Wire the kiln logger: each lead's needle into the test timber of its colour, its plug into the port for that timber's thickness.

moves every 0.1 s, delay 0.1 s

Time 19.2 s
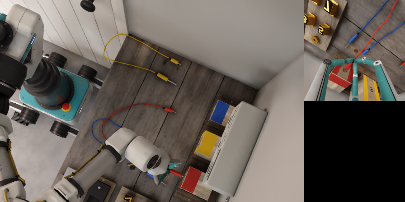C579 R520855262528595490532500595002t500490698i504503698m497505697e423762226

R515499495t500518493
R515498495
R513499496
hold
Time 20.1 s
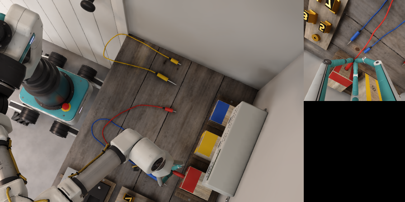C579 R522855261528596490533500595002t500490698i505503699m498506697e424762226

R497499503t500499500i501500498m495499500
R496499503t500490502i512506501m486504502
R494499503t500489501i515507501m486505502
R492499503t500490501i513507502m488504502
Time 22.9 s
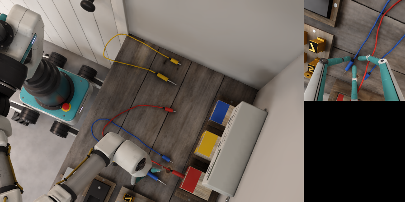C579 R501872261515598491553500585029t500479699i518510699m482511700e417770220

R499504501i500501500
hold
hold
Rt500502500i500501502m503498500
Rt500504500i499500502m505497500
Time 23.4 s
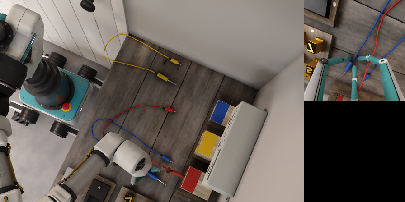C579 R500873261515598491553500585028t500479699i517509698m482511700e417771220

Rt500504500m505497500
Rt500504500i498499501m505497499
Rt500504500i498499501m505497500
Rt500504500i498499501
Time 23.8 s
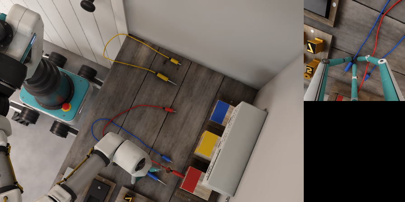C579 R500873261515598491553500585017t500484699i514508698m488507699e417771220

Rt500505500m504498500
Rt500499500i499499502m499500500
Ri499499502
Ri498499502
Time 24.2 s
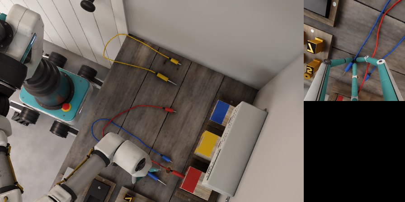C579 R500873261515598491553500585014t500486700i511507698m490507700e417771220

Ri498498501
Ri498498501
Ri498498501
Ri498498501
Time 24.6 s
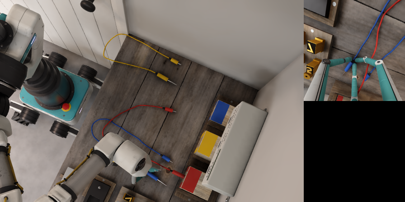C579 R500873261515598491553500585011t500485699i507505699m489507700e417771220

Ri498498501
Ri497498501
hold
Ri501500500
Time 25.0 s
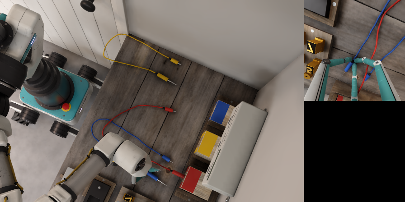C579 R500873261515598491553500585009t500485699i504503699m489507700e417771220

Rt500504499i497497498m506496498
Rt500508497i492494496m512493495
Rt500511497i487492495m515491494
R500496501i488493495
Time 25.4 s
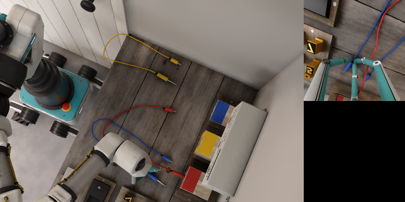C579 R500873261515598491553500585004t500486699i502502698m493505699e417771220

R500490502t500510497
R500481502
R499472502t500507498i493495497m507495497
R499464501
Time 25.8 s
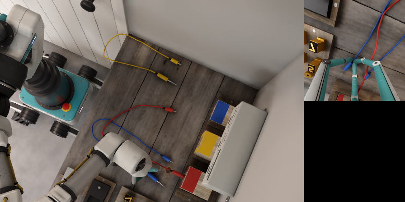C579 R501869261515598491553500585003t500487699i502502698m494505698e416769220

R499462501e493484503
R500471501
hold
R499495501500501501500
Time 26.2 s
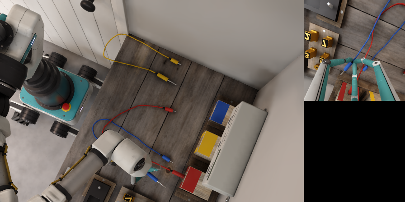C579 R500858261515598491553500585003t500487699i502502699m494505698e414764221

R500498501
hold
hold
R493490505t500509497i490494495m509494496
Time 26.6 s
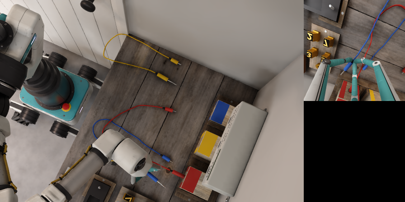C579 R500858261514599491554500584003t500487699i502502699m494505698e414764221

R487481509500499500500t500511496i488492494m511492495
R482470518500498499500m512492495
R482467528499497499500i488492494
R491471542499497499500e507480511
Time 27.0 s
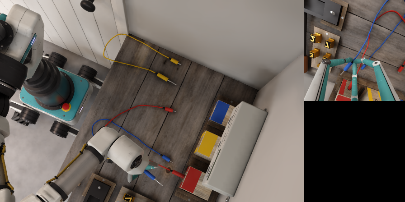C579 R496851264515598491553500585002t500487699i502502698m494505698e411761221

R502479553499496499500e523477519
R513490560499495499500
R521498561499494499500
R524504561500493499500
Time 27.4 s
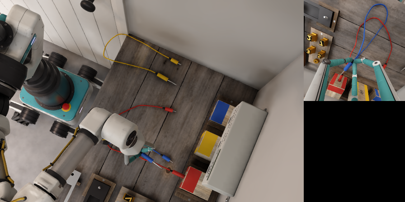C579 R497845282517598490548500587002t500487699i502502698m494505698e422753229

R526505559500493498500e546495532
R526506559500493498500
R526505559499494498500
R526506559499494498500
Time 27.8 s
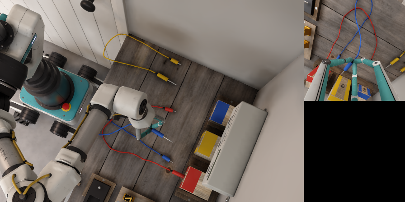C579 R506847302519598491541500591002t500487699i502502698m494505698e439751242

R527506558500494498500e541503541
R530508555500494498500e538505541
R534510550500495498500
R538514538
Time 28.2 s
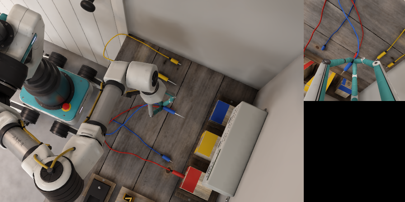C579 R516850322522597491535501594002t500487699i502502698m494505698e453753258

R540516523500498499500
R537516508
R532514497
R524511493e508512504
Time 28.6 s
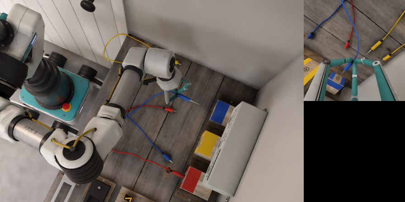C579 R530855330522597492533501595002t500487699i502502698m494505698e461759266

R518508492
R510505496
R504502499500500499500
hold
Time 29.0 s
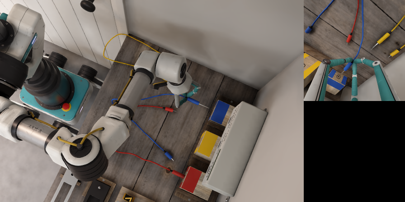C579 R536859327522597492533500595002t500487699i502502698m494505698e462761266

hold
hold
R500499501t500512496i486491493m514491494
R502498500
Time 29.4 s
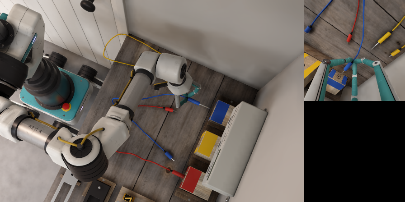C579 R536859327523597492533500595002t500487699i502502698m494505698e462761266

R504498498
R505498498
R506499498
R506499498
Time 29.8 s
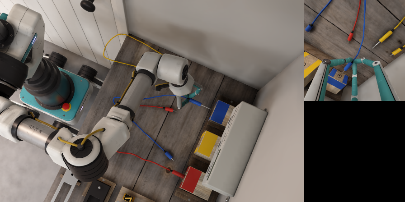C579 R538858326523597492533500595002t500487699i502502698m494504698e462762266

R506499498
R506499498
R506499498
R505499499
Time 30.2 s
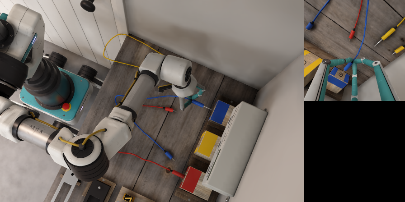C579 R540858325523597492533500595002t500487699i502502698m494504698e463763266

hold
hold
R500499501
hold
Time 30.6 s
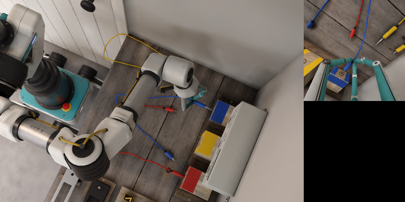C579 R541858325523597492533500595002t500487699i502502698m494504698e463763266

hold
R503499499
R506499498499500499500
R508499497499500498500
R509499497498500497500
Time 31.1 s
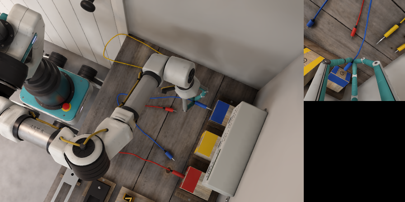C579 R543859324524597491533500595002t500487699i502502698m494504698e463764267

R509499497498500496500i485491493
R510499496498500495500t500514495i484490492m515490493
R511500495t500515495i482489491m517489492
R512499494t500517494i479488489m519488490e502502502
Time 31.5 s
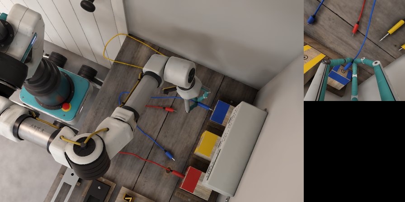C579 R545859323527596490532501595002t500487699i502502699m495504698e463764267

R514499493t500518493i478487488m520487489e503502504
R515499494
R515498494m519487490
R515499494
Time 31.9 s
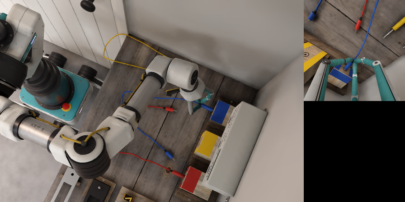C579 R548858321528595490533501595001t500488698i503501699m496504698e464764268

Ri477487488
hold
hold
R506498498
R501498500i477487488
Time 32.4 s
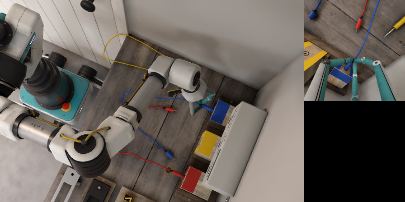C579 R549859321527596490533501594001t500488698i503502699m497505698e464765268

R499498501t500511496i486492492m511491494
R498498501t500500499i502501498m497499499
R497499501t500492502i514508501m487505502
R495498501t500491502i516509502m487505502
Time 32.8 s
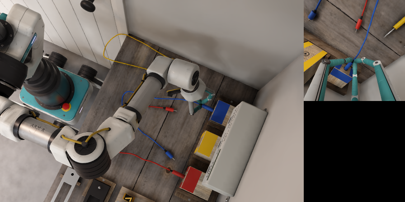C579 R549859321528595490533501595005t500486698i504503697m494505697e464764268

R493499502t500492502i514508502m489505502
R491498504t500498500i505503500m496502500
R488493507i501500500
R484487509i499499500
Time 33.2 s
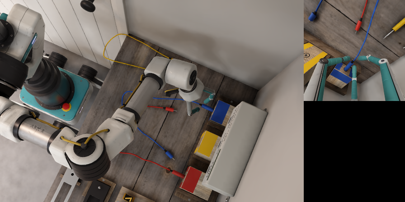C579 R546858322529595490533500595031t500478700i519511699m482510699e463763266

R478480513i499499500e492483499
R471476517500501501500
R464475524500503502500
R459476530501505503500
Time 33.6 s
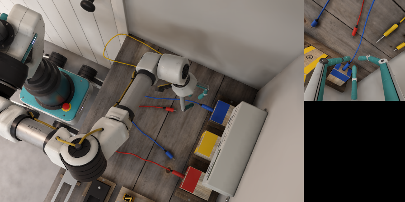C579 R539852326529595490533500594030t500479699i519510699m482510699e460757266

R455482536502507505500e497483512
R454488540503508506500e500486515
R455496543503508506500e503489519
R457503543503508506500e506494521
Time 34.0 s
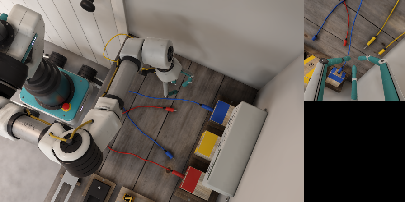C579 R523846338523597490541500591029t500479699i519510699m482510699e459751271

R462515539502508505500
R469525531502507505500
R479532521
R489533511501502502500
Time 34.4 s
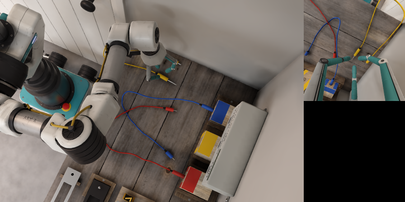C579 R510852350516598490549500587029t500479699i519510699m482510699e462752278

R496529505501501501500
R498523502
R499514501
R499506501
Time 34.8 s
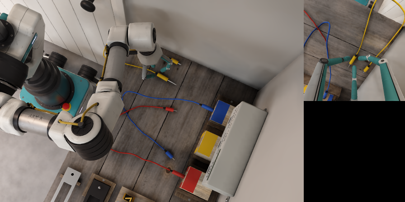C579 R508862352515599491550500587029t500479699i519510699m482510699e465757279

hold
hold
R501508504500499500500e503503505
R502517506
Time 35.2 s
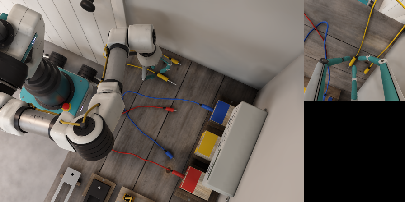C579 R508863352515599491550500587029t500479699i519510699m482510699e465757279

R502524507500498500500
R501524505
R500518503
R500510502
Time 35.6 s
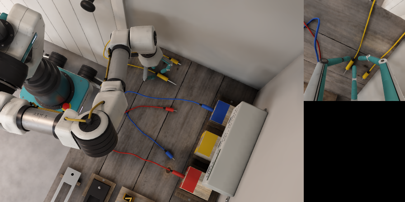C579 R508872354515599492548500588029t500479699i519510699m482510699e468761282

R500505502
R500505501
hold
Ri501502502
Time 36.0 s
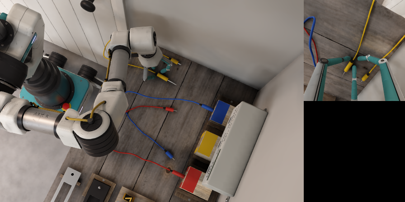C579 R508873354515599492548500588028t500479699i516508697m482510699e468762282

Rt500505500i499500502m504498500
hold
Rt500505500i499500502m504498500
Rt500505500i499500502m504498500
Rt500505500i499500502m504498500
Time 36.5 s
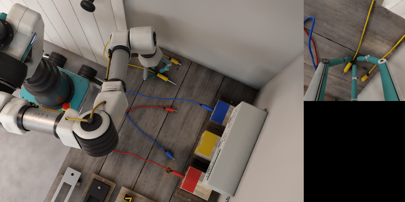C579 R508873354515599493548499588019t500484699i514507698m486508699e468763282

Rt500505500i499500502m504498500
Rt500501500i499499502m499500500
Rt500499500i499499502m499500500
Ri498499501
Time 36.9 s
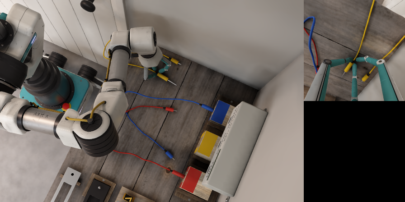C579 R508873354515599492548500588013t500487700i510506698m488508700e468762282

Ri498499501
Ri498499501
Ri498499501
Ri498498501
Ri498498501
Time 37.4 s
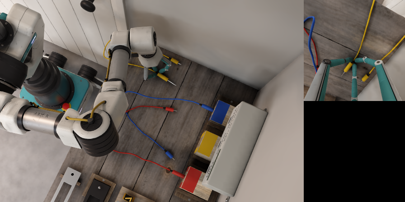C579 R508873354515599492548500588011t500487699i506504698m487508700e468762282

Ri498498501
Ri497498501
Ri497498501
Ri497498500
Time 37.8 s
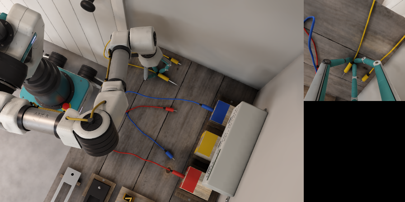C579 R508873354515599492548500588008t500487699i503502699m487508700e468762282

Ri497497500
Rt500502500i498498499m503498499
Rt500506498i493495497m508495497
Rt500510497i488492494m513492495
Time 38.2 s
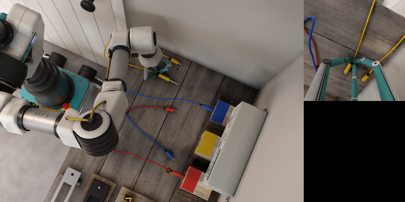C579 R508873354515599492548500588005t500487699i501502699m489507699e468762282

R500500500t500510497i488492494m512493496
R500495500t500510497m510494496
R500487500i487492494
R500477500t500508498i489493495m508496497
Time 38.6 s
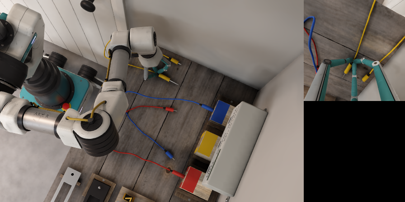C579 R508873354515599492548500588001t500489699i501501699m493504698e468762282

R499468501t500506498i491494496m506497498e492483497
R499462501e490480496
R500465501
R500478501t500504499i494496498m503498499
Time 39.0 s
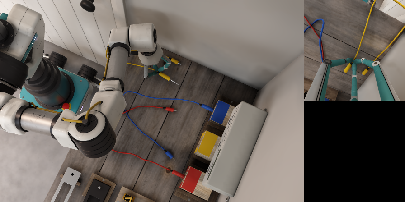C579 R508862354515599492548500588001t500489699i501502699m492504698e465755280

hold
R499498501
hold
hold
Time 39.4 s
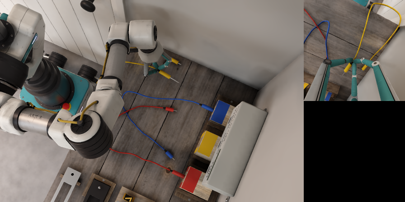C579 R509858354515599492548500588002t500488699i501501699m492504698e464754280

R500487500t500507498i492494496m506497498
R500475497i491494496
R499464486499499499500m507496498
R496464472498498498500t500507498e479480474
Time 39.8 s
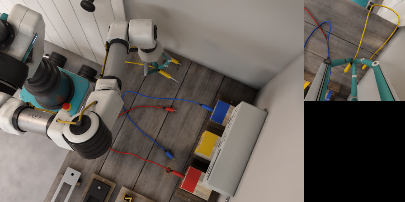C579 R509855353515599492548500588002t500489699i501501699m492504698e463753279

R495473454498497497500e474485460
R493484442498497497500t500508497i489493495m508496496e470490452
R492496435498496497500t500510497i487492494m510494496e469500446
R494501434498496496500t500512496i485490493m512493495e467504447
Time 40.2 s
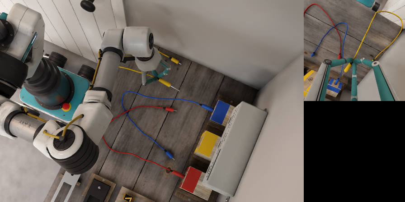C579 R508845340518598491546500589001t500489699i501501699m492504699e455747267

R496505435497496496500e467508449
R501507436497497497500e468510454
R510508441497497498500
R518509449498498498500
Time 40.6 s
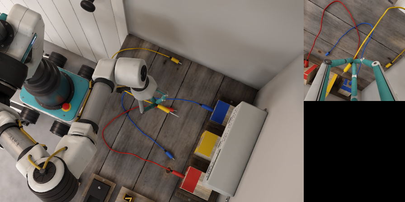C579 R507846313524597489541500591001t500489699i501501699m493504698e441750246

R525509463
R529508474
R526507484
R521505490
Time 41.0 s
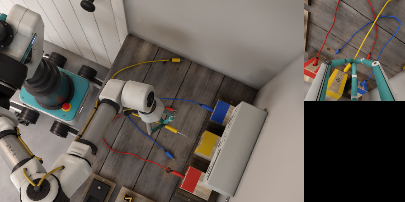C579 R516850300525596489540500592001t500489699i501501699m493504698e441755241

R512502496e504503502
hold
hold
R499499501
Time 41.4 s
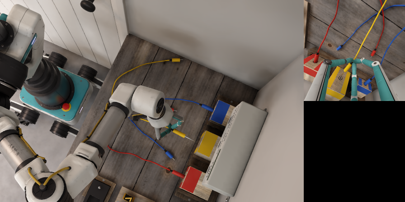C579 R521851298525596489540501592001t500489699i501501699m493504698e442756242

hold
hold
hold
R500499500500499500500t500513495i483489491m513493494
R502499499501497500500m514492494
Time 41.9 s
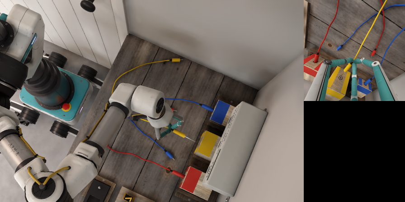C579 R521851298525596489539501592000t500489699i501501699m493503698e441756242

R504499498501495501500
R506499497
R506499498
R506499498500499500500
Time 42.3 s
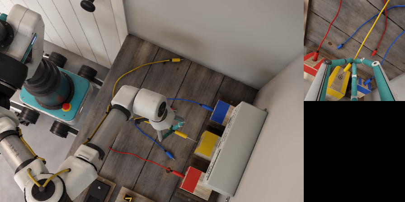C579 R523851297525596491535500594000t500489699i501501699m494503698e441757241

R506498499
R506498498
R506498499
R505499499
